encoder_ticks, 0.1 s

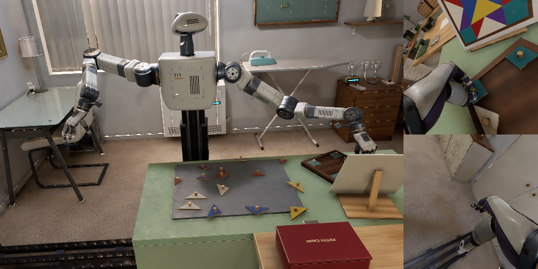R joints 67 119 -84 135 -130 55 -106, 320 -519 1021, 0 0 -100, 77 -64 0, 96, tips 15 -12 123, 21 106 124, 4 106 125, -13 107 122, -28 104 102. L joints 5 54 41 54 52 -66 -32, 388 794 901, -1 0 -100, -92 -40 1, 2, tips 15 -34 124, 16 -57 126, 6 -44 71, -10 -41 63, -22 -39 57. Torso joints 757. Base. Camera 1745 164 1684, -91 -6 -42, -4 100 -4
2806,3407,1088,3583,568,2674,840,96,15,-12,123,21,106,124,4,106,125,-13,107,122,-28,104,102,2107,2661,2510,2665,2640,1296,1688,2,15,-34,124,16,-57,126,6,-44,71,-10,-41,63,-22,-39,57,757,0,0,2048

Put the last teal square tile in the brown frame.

2806,3407,1088,3583,568,2674,840,96,15,-12,123,21,106,124,4,106,125,-13,107,122,-28,104,102,2109,2656,2507,2660,2638,1304,1687,0,15,-38,124,16,-53,125,6,-44,71,-10,-41,63,-21,-39,57,757,0,0,2048
